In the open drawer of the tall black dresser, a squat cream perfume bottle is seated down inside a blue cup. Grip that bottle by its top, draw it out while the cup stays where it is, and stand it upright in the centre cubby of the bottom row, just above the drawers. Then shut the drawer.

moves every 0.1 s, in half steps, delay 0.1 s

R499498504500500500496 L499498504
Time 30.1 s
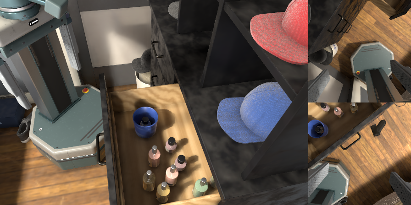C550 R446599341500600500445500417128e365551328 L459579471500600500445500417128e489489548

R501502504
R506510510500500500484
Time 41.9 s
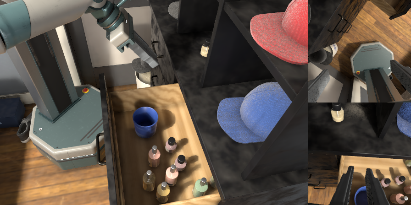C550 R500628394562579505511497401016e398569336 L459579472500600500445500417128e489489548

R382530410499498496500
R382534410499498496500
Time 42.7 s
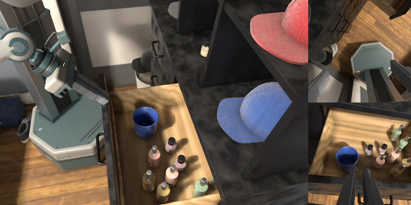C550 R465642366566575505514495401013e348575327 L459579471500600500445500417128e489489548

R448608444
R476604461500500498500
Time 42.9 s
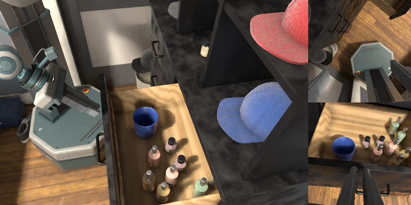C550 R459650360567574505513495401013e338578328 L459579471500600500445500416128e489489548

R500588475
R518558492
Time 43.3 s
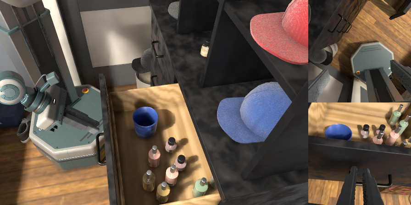C550 R458663356567574506513495401013e337583328 L459579471500600500445500417128e489489548

R558500514
R578498519
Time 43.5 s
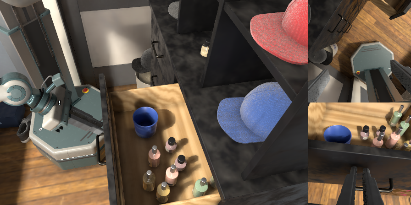C550 R462664357567574505513495401013e340584328 L459579471500600500445500417128e489489548

R599498524
R621496527
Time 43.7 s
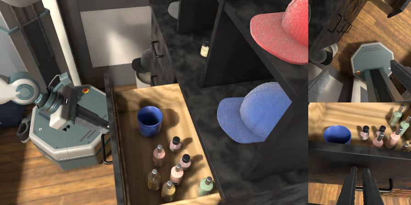C550 R467664358567574505513495401013e345585328 L459579471500600500445500417128e489489548

R637496531e638516508
R646496533499500498500e648516517
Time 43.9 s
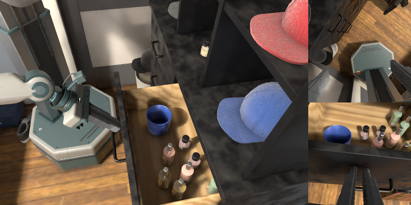C550 R477664360567574505513495401013e353587328 L459579471500600500445500417128e489489548

R648496533e647510523
R648496533
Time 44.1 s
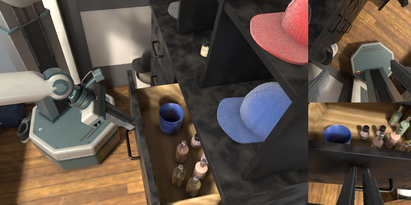C550 R488664362567574505513495401013e365588329 L459579471500600500445500416128e489489548

R644496533
R638494533
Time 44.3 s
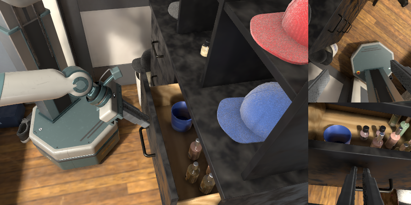C550 R500664364567574505513495401013e376589331 L459579471500600500445500416128e489489548

R628494531
R609494526
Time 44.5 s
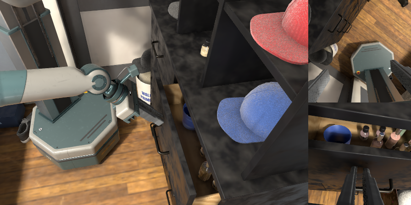C550 R511664367567574505513495401013e387589334 L459579471500600500445500417128e489489548

R589494521
R566496516
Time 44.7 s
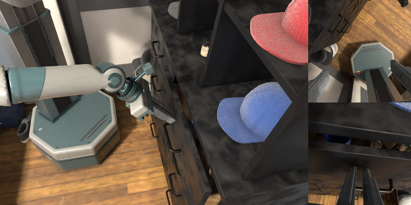C550 R520664368567574505514495401013e395589337 L459579471500600500445500416128e489489548

R551496512
R537496509
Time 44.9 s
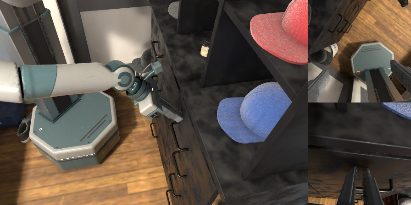C550 R525664370567574505513495401013e401589340 L459579472500600500445500416128e489489548

R527496508500500498500
R521496507
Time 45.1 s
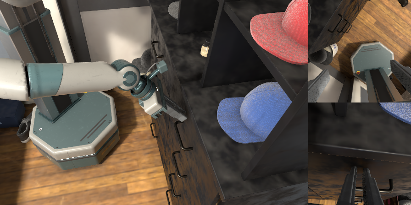C550 R528664370568574505513495401013e404589341 L459579472500600500445500416128e489489548

R515498506
R511498505
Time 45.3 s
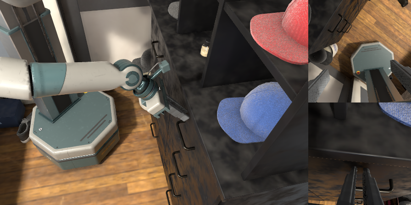C550 R529664371568573505513495401013e406589342 L459579472500600500445500417128e489489548

hold
hold
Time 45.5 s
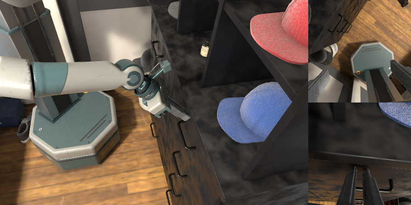C550 R530664371568573505513495401013e406589343 L459579472500600500445500417128e489489548

hold
R503498503
hold
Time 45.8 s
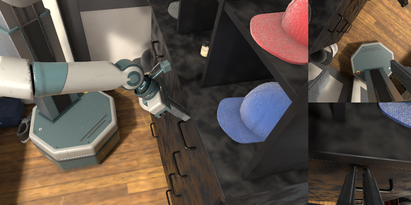C550 R530664371568573505513495401013e407589343 L459579471500600500445500417128e489489548

R501498502500500498515
R494494501
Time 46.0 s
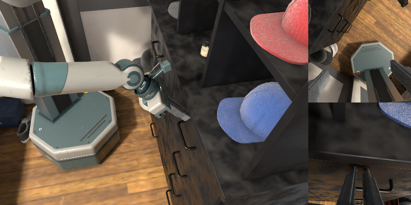C550 R530664371568573505514495401013e407589343 L459579471500600500445500417128e489489548

R480492497500500498540
R451486497500500500540
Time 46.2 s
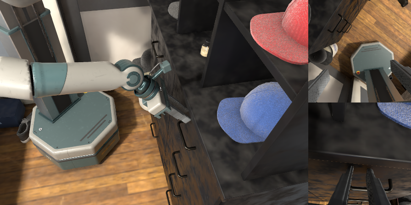C550 R530663370568573505513495401042e406589343 L459579471500600500445500416128e489489548

R425482488500500500526
R405474483
